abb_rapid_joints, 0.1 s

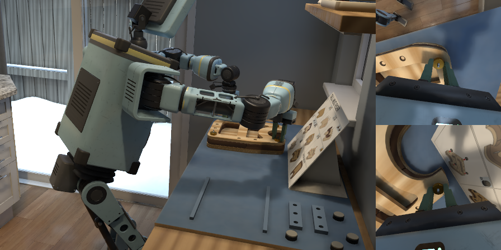R joints 101 38 -75 73 -100 96 9, 599 -293 82, 0 0 -100, 40 -92 0, 25. L joints 115 9 -98 71 95 -84 -9, 557 19 83, 1 0 -100, 94 34 1, 25. Torso joints 450. Base. Camera -507 -1392 638, 49 81 -33, 86 -50 5
T_ROB_R: MoveAbsJ [101.3,38.1,-75.1,72.7,-100.2,95.8,9.3], vmax, fine, tool0;
T_ROB_R: g_MoveTo 25.3;
T_ROB_L: MoveAbsJ [114.5,8.8,-97.9,70.8,95.0,-83.9,-8.9], vmax, fine, tool0;
T_ROB_L: g_MoveTo 25.3;
Set_torso [449.8];
Set_base [0.0,0.0,0.0];

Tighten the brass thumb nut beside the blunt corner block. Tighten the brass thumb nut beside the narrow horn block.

T_ROB_R: MoveAbsJ [100.5,38.0,-73.5,72.7,-101.1,96.6,37.7], vmax, fine, tool0;
T_ROB_R: g_MoveTo 21.4;
T_ROB_L: MoveAbsJ [114.6,8.8,-97.6,70.8,94.9,-84.5,-37.4], vmax, fine, tool0;
T_ROB_L: g_MoveTo 21.4;
Set_base [0.1,0.1,0.0];
